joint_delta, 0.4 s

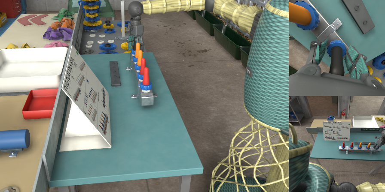R joints 94 78 85 100 -89 -88 -18, 669 -576 109, 0 0 -100, 64 -77 0, 64. Torso joints 619. Base. Camera 639 1053 717, -1 -87 -50, -100 1 2

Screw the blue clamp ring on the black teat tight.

R490499511499499497033500
